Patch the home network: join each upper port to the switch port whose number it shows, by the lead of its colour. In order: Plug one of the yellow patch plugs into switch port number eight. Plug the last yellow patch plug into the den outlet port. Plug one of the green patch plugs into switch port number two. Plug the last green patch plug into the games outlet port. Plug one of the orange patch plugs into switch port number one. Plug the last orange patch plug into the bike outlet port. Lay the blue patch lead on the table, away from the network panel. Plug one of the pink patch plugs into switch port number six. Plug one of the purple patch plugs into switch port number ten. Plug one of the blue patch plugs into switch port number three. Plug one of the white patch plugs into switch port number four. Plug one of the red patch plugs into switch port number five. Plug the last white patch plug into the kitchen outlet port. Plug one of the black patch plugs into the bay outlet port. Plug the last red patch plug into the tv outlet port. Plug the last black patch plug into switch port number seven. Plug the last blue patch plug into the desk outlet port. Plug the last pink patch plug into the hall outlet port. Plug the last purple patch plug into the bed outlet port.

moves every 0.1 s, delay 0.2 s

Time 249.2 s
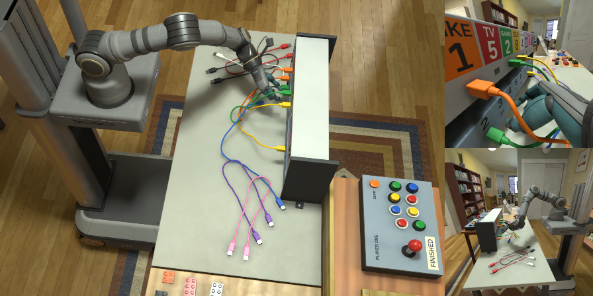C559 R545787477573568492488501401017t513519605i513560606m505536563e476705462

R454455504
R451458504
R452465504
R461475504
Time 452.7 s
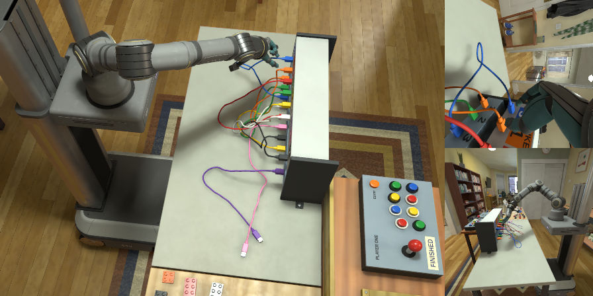C559 R537761481560579489519499598017t513519604i512560605m506537562e447691426

R487506420500531501500
R492505416500532501500
R494505416500532500500
R495504416500532500500
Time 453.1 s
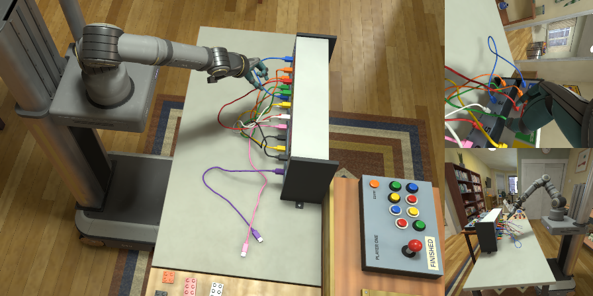C559 R530762460554579472547500588017t513519604i513560605m506537562e434682429

R496504416500532500500
R496505415500533500500
R496506415500533500500
R496508416500532500500
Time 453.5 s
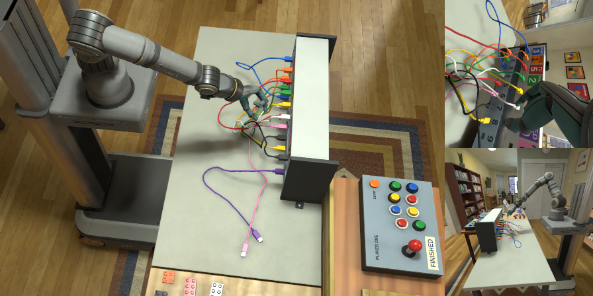C559 R527763432541580455574500567017t513519604i513560605m506537562e431678434

R495512417500532500500
R495518417500532500500
R495525419499531500500
R495530421499530500500
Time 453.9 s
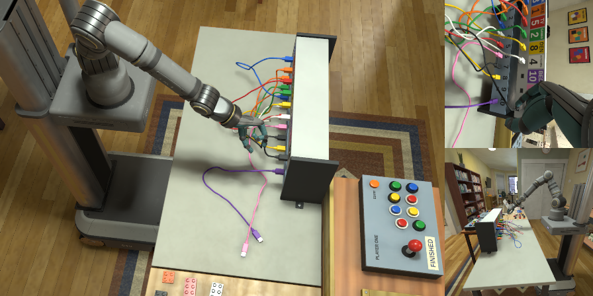C559 R523766405523580445593499537017t513519604i513560605m506537562e437678437

R495536423499529501500
R496539425499529501500e534527490
R496541428499527501500e534533489
R497542435499525501500
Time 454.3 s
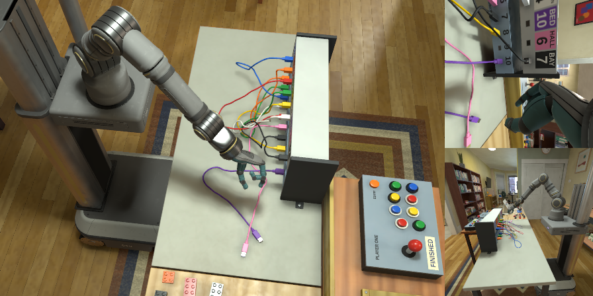C559 R520777377501580441600499500017t513519604i513560605m506537562e449686435

R498541449499519501500
R500538465499513500500
R501530480
R502522490500504500500
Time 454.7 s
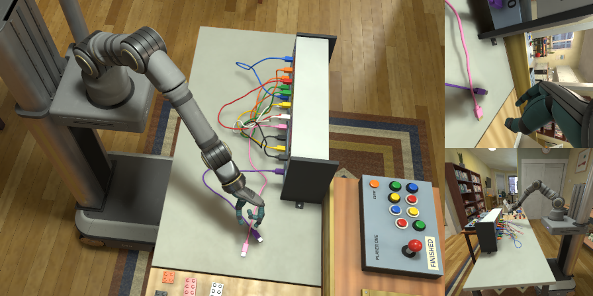C559 R518788359487580442597500477017t513519604i513560605m506537562e461699432

R502513496
R503508499
hold
hold
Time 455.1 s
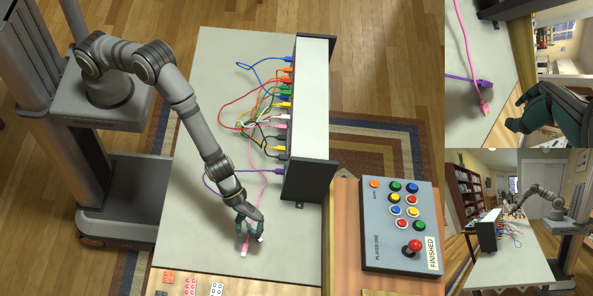C559 R517793356485580442597499474017t513519604i513560605m506537562e463703431

hold
R502510500501499500500t500502500i500498500
R501519499502499500500
R500531499504498500500t500507499i501494499m500500499
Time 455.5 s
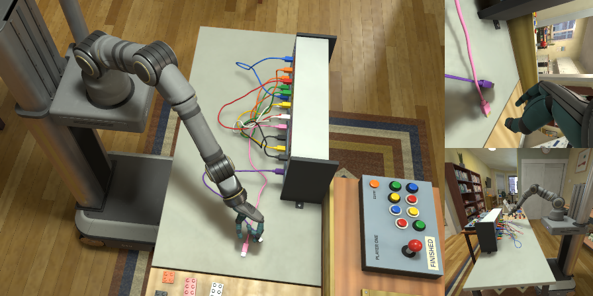C559 R518794357485580442597499474017t513519604i513560605m506537562e463704431

R500538499504498500500t499500500i500499500m499500501
R501538499504499500500t500503499i501496499m499500500
R501533499t500499501i500501501m500500501
R502525499t500502500i500498500
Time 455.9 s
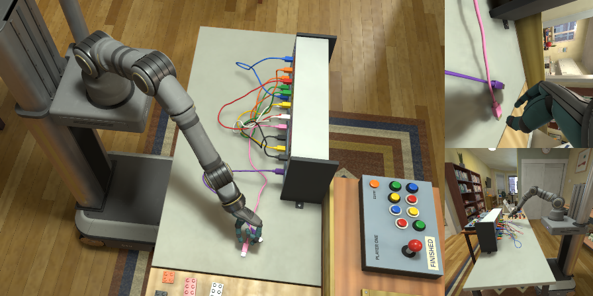C559 R517805356486582445597501476011t513523604i513556605m505537562e462710426

R501519499t500506499i500494499m500500498
R502513499500500500500t500499500i499501500m500500501
Rm500500501
Rm500500501
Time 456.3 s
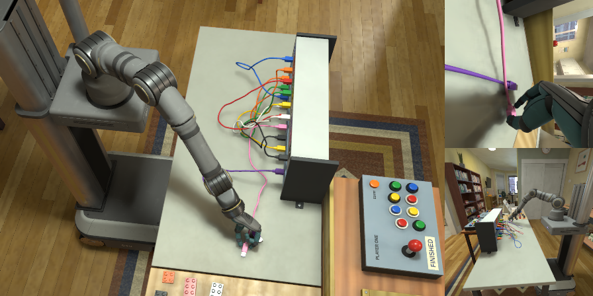C559 R517811356486583446597501476007t513526604i513553605m505537561e463714424

R502502499t500501500i500498500
Rt500504500i500496500
Ri500495500
Rt500504500i500496500
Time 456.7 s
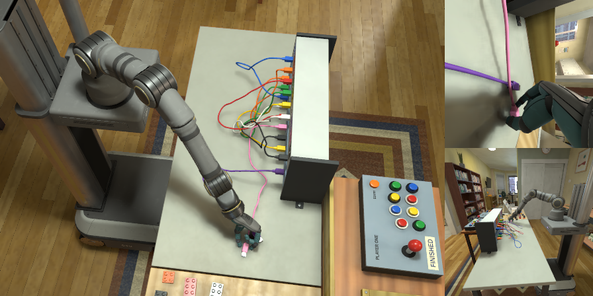C559 R517811356486583446597500476009t513524604i513554605m505537562e462715423

Rt500503500i501495500
Rt500499500i500499500
Rt500503499i501496499
Rt500508498i501492497m500500497
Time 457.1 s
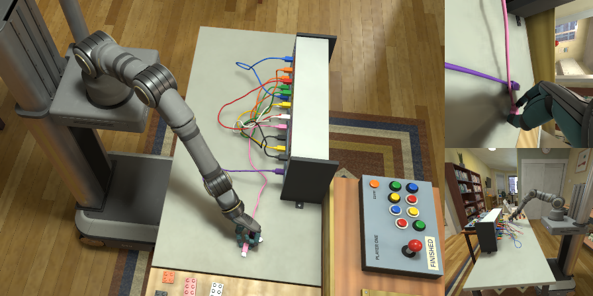C559 R517811356486583446597500476006t513526604i513551606m505537562e462715423

R502501499t501511497i502490497
R502495499i501491497
R502487499t501511497i501490497m500500497
R502482499
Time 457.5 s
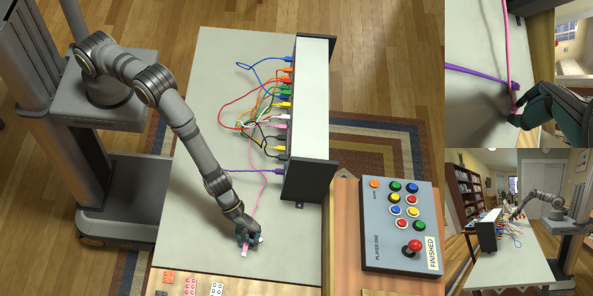C559 R517811356486583446597500476004t513527604i514550605m505537560e462715423

R501481500m500500497
R501486500
hold
R502499499m500500498
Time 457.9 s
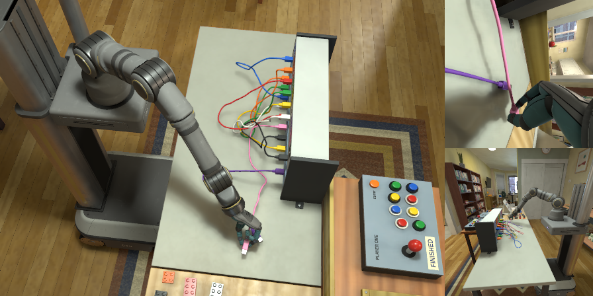C559 R517804357487583446597500476004t513527604i513550605m505537557e462710425

hold
hold
Rm500500498
R499500500500498500500
R495495503500495500500
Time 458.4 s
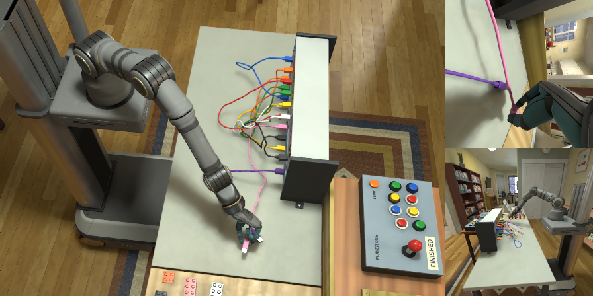C559 R517804357486583446597500476004t513527604i513550605m506537555e462709425

R486488506500489500500
R477478512499481501500
R469469516498474500500
R465463520498469500500
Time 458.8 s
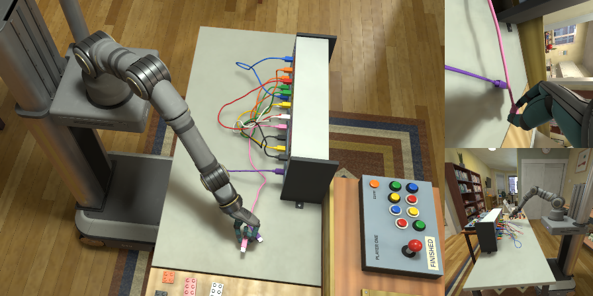C559 R514801358490583445599500483004t513527604i513550605m506537553e454704421

R469460525497467499500
R478461530497467499500
R492464536497469499500
R506469542497471499500
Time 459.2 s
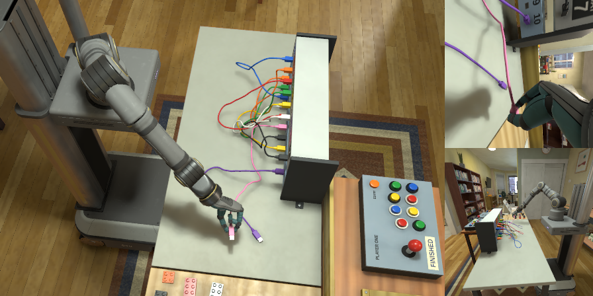C559 R504790365508582443599500515004t513527604i513550605m506537553e426697413

R517474548497472499500
R523477552498473499500
R526478554499473499500e473511495
R527478555499473499500e480512495
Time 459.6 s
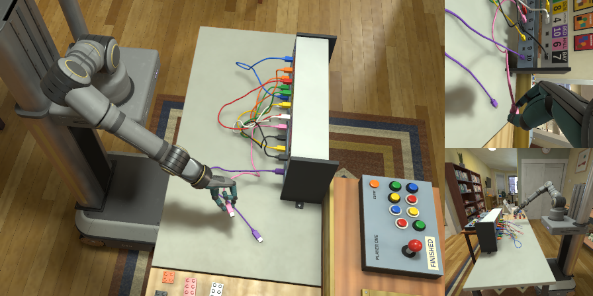C559 R506780379527580446589501546004t513527604i513550605m506537553e413698411

R528479555499472498500e485515493
R528480553499472498500e489517492
R527484549499472498500e493523489
R526489544499471498500e498530487
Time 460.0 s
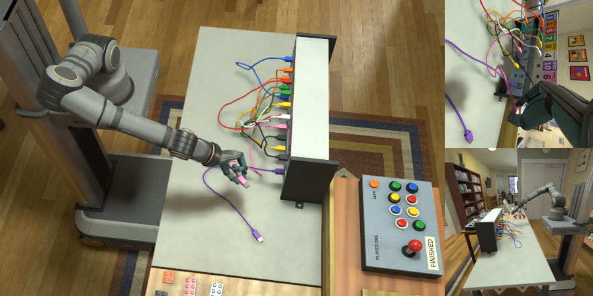C559 R515772396543578455572501570004t513527604i513550605m506537553e411703409

R525496537499470498500
R524502531500468498500
R524506525500469498500
R524507521500471498500
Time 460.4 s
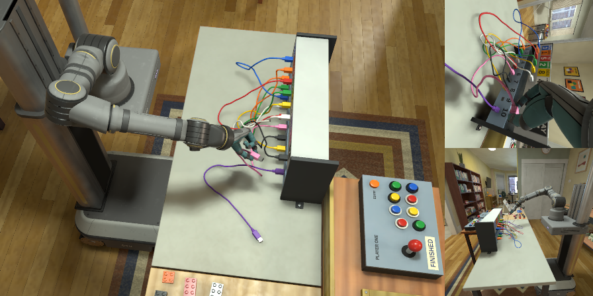C559 R523769411557577470546501589004t513527604i513550605m506537553e416714404

R524507516500477498500
R524505510500484498500
R522504504
R518502501
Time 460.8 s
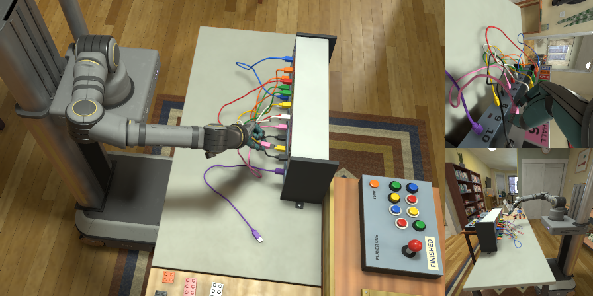C559 R531770418565575488517500599004t513527604i513550605m506537553e425724402

R513502499
hold
hold
hold
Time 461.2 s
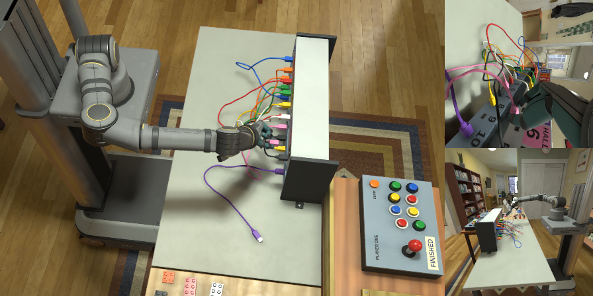C559 R536770419566575492512500599004t513527604i513550605m506537553e430726403

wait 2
R505501499
R508500498
R511500498
R511500498
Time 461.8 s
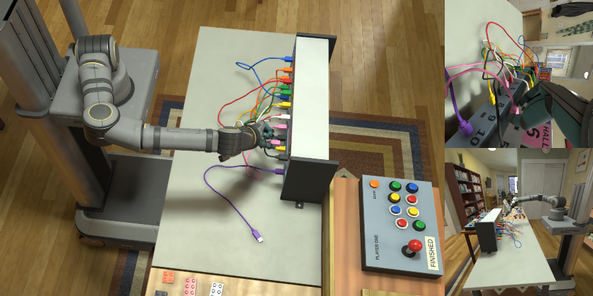C559 R537770418566575492512500599004t513527604i513550605m506537553e431726403

R511501499
R510501499
Rt502510497m500501499
hold
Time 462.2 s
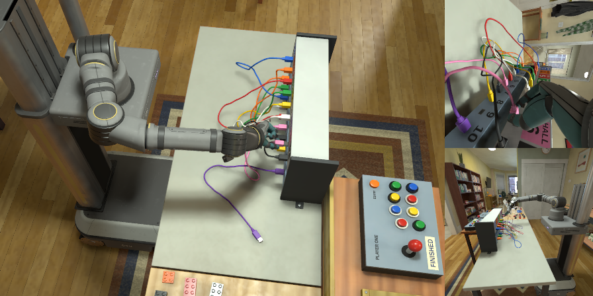C559 R539770418566575492512500599004t513527604i513550605m506537553e434726404

hold
R504502498
hold
hold
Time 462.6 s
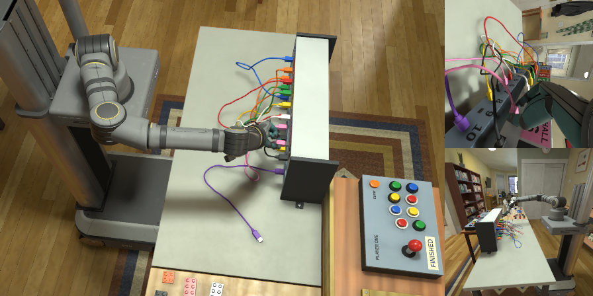C559 R540770418566575492512500599004t514527604i513550605m506538553e434726404

R505502499
R505502498500500500500
R506502498
R507502498
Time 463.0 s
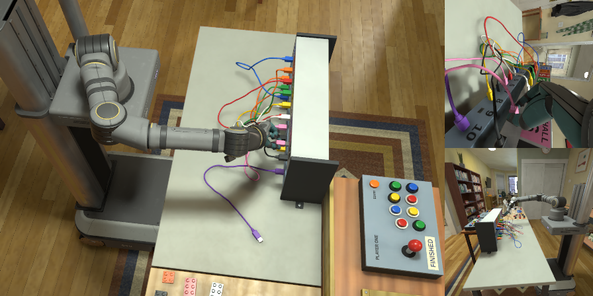C559 R540770418566575492512500599004t515527604i513550605m506538553e435726404

hold
hold
Rt499510497
hold
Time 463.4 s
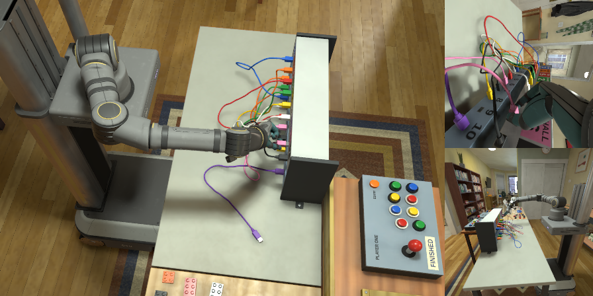C559 R541770418566575492512500599004t515527604i513550605m506538553e436727404

hold
R505501498500499500500t499519493i503482492m500499501
R506501498500497500500t501529486i506473485
R507501497500496500500t502532484i507470483
R509502497500495500500t502532483i507470482
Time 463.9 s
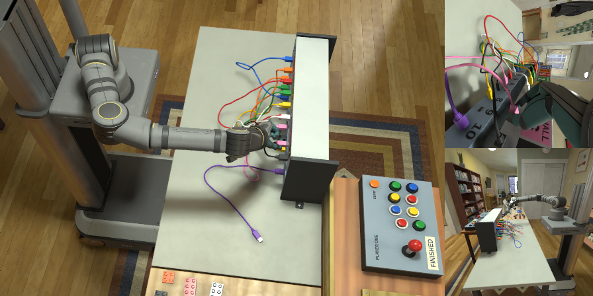C559 R541770418566575493511500599003t515528604i513549605m506537553e436727404

R510502497500495500500m500501499
R511502496500495500500
R512501496500496500500t501531484
R513501496500496499500
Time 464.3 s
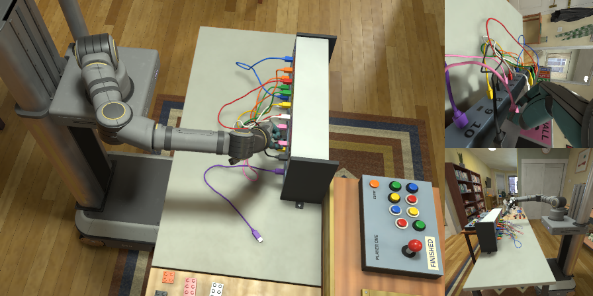C559 R542770417566575496506500600002t516529604i513549605m506538553e439728405

R513502495500496499500
R513502495500496499500
R514502495
R516502495
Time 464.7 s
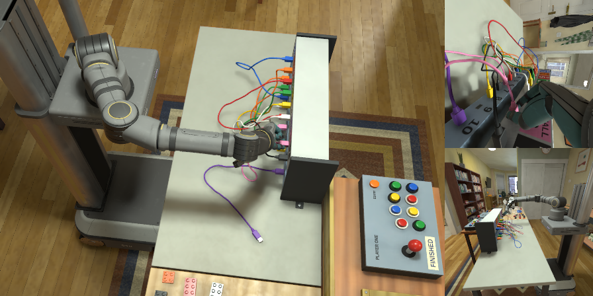C559 R543770417566575500500500600002t517530604i513550605m506538553e443729407

R515502495
hold
hold
R511503496t498528485
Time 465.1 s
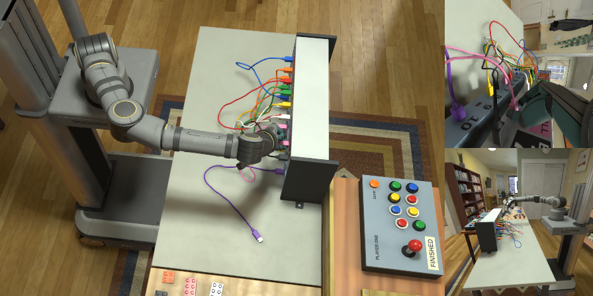C559 R545769417566575501498500600001t520531603i513551605m506538553e445730408

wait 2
R505503497t498521490i505474488
R499503497t499508497i502491497
R498503498t500499500i500501500
R498503498
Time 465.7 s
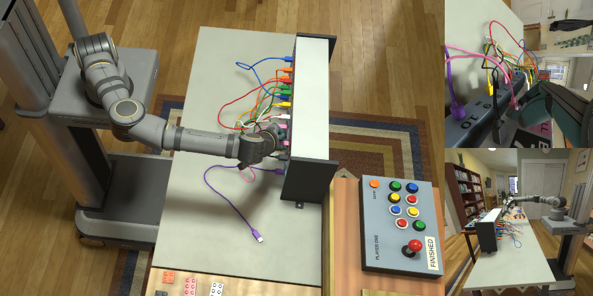C559 R545769416566575501498500600001t520531603i513552605m506538553e445730407

R499502498t500498500i499501500
R500500498t500497500
R499497498t499493500i500504499m500500501
R496494499t496491501i500506499m500497503
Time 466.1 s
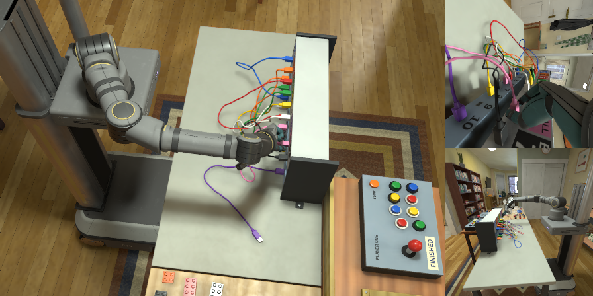C559 R544770416566575500499500600004t520530603i513555606m506538553e443729407

R489488498t495492501i501506499m500499503
R480483496500502500500t495495501i500503500m500499507
R468484491500505500500t496497501i500500501
R458488485500510500500i500498500m500500505
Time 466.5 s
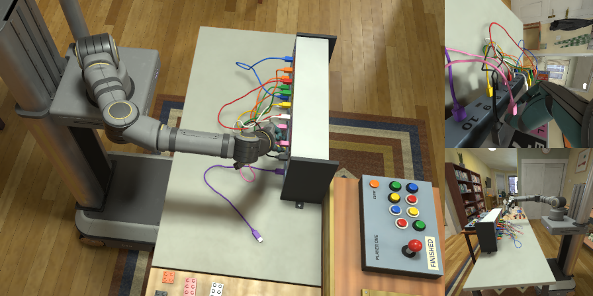C559 R542767416567575500499500600015t516521604i513561605m506536555e439727405

R456496474500517500500m500500503e429487490
R461502465500523500500t499500500i500499500
R473508455500527499500
R484514449500530499500
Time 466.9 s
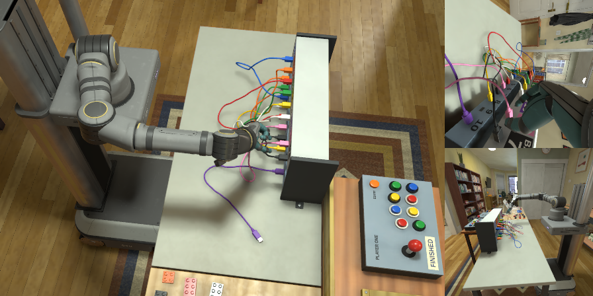C559 R528763410566574492512501599016t513519605i513559605m506536561e421723402

R492522445500532499500
R496531442500533499500
R501539441499534499500
R505545440499534499500
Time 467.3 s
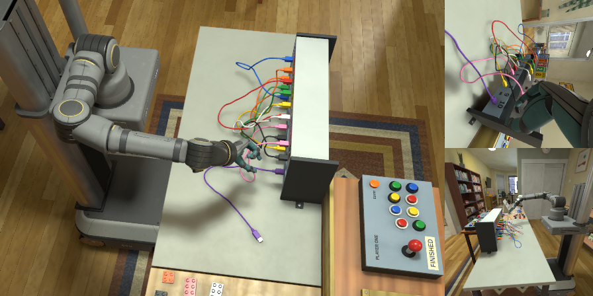C559 R522767394561574470544500590016t513519604i513560606m506536562e413721402

R509547444499532499500
R511547449499528499500
R510544462498521499500
R507539475498514500500
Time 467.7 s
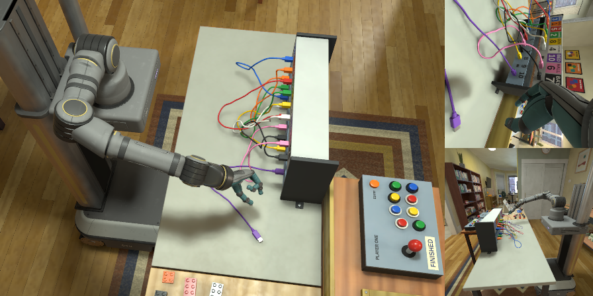C559 R523781375547573451573500569016t513519604i513560606m506536562e418721402

R505530487
R503521494
R502512498500501500500
hold
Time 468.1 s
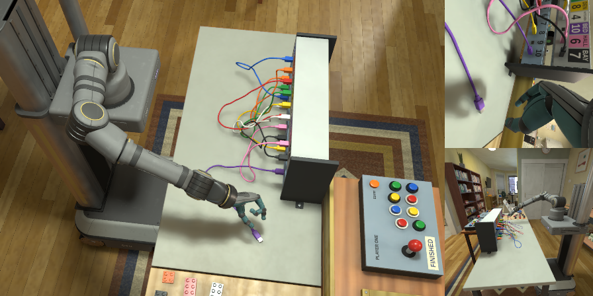C559 R524792367539572443582500557016t513519604i513560606m506536562e423724402

hold
R502502500
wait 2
R502505499t500502500i500497500
R502508499t500506499i500493499
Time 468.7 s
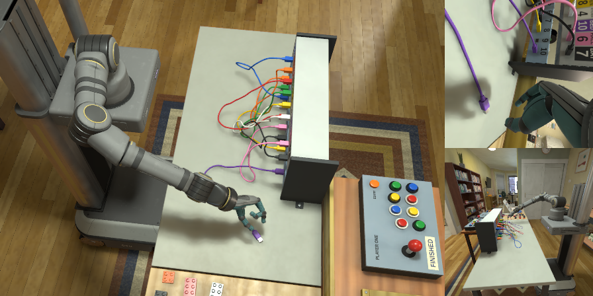C559 R524794366539572443583500556016t513519604i513560606m506536562e423725402

R502514499t500501500i500498500
R502519500t500505499i500495499
R501522500t500499500i500501500
R501523500
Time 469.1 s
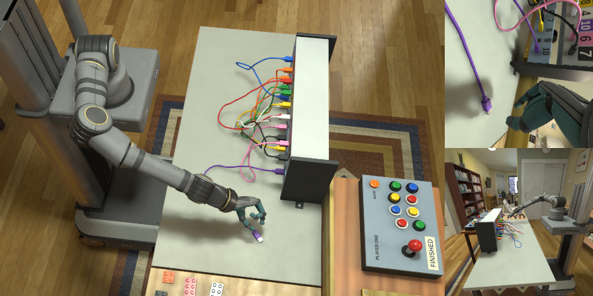C559 R524797366539572443583500556011t513522604i513556605m506536562e424727402

R501524500
R502524499
R502524499
R502524500
